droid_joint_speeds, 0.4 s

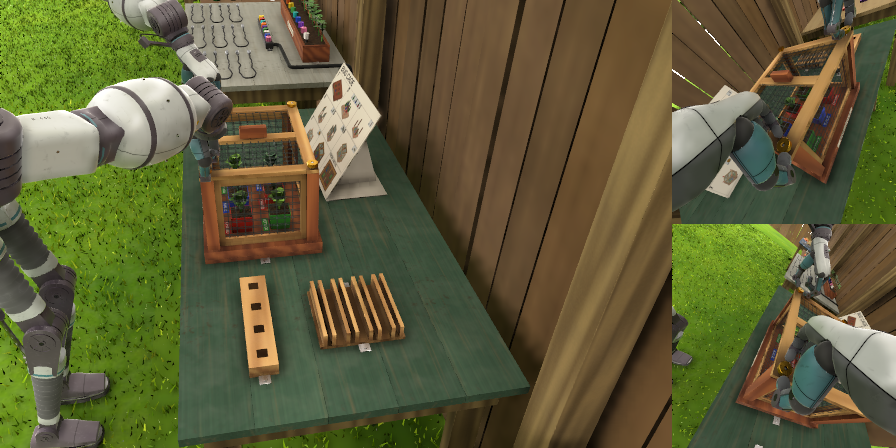R joints 84 62 -91 112 105 -50 -45, 542 -181 252, 0 1 -100, 9 100 1, 17, tips 25 32 133, 26 84 135, 9 54 93. L joints 68 65 -75 126 58 -53 26, 542 175 254, -1 0 -100, -78 63 0, 17, tips 24 -32 133, 25 -85 135, 9 -54 92. Torso joints 565. Base. Camera 576 -1374 939, 18 80 -58, 98 -20 3

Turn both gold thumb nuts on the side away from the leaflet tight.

[0.03, -0.39, 0.06, -0.43, 0.47, -1.02, -1.59, 0.86, 0.000, 0.000, 0.000, 0.000, 0.000, 0.000, 0.000, 0.000, 0.000, -0.17, -0.20, 0.12, 0.23, -0.83, -0.94, 1.64, 0.85, 0.000, 0.000, 0.000, 0.000, 0.000, 0.000, 0.000, 0.000, 0.000, 0.000, 0.000, 0.000, 0.000]
